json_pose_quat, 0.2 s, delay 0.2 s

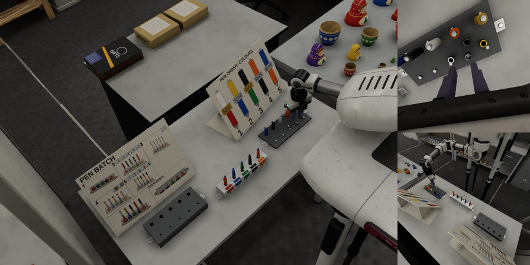R 605 -311 78, 0 0 -100, -23 -97 0, 27. Base. Camera -41 640 1362, 54 -35 -77, -66 -74 -13
{"arm": {"position": [0.605, -0.311, 0.078], "rotation": [0.001, 0.993, -0.116, -0.002], "gripper": 0.027}, "base": [0.000, 0.000, 0.000]}

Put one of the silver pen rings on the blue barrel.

{"arm": {"position": [0.605, -0.323, 0.051], "rotation": [0.003, 0.993, -0.116, 0.000]}}
